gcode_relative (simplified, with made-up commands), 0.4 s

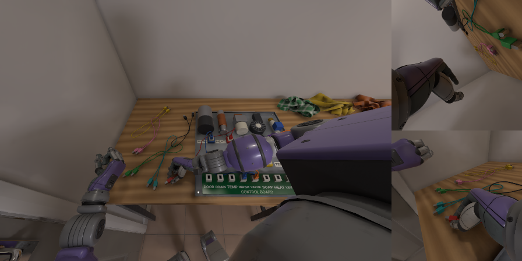R 326 -39 853, -14 67 -73, 98 21 0, 3, tips 16 32 124, 16 56 126, 6 44 72, -10 40 63. L 457 137 1000, 98 21 4, -21 98 -5, 12, tips 15 -27 124, 15 -66 125, 6 -43 74, -10 -40 66. Base. Head -28 50. Camera 97 -36 1409, 57 -30 -76, -47 -88 0

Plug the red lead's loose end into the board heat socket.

T1 G91 G1 X-0.1 Y-0.3 Z2.9 A0.0 B0.0 C0.0 S0.0
T1 M100 (middle) 0.1 0.2 -4.6
T1 M100 (ring) 0.0 1.0 -4.4
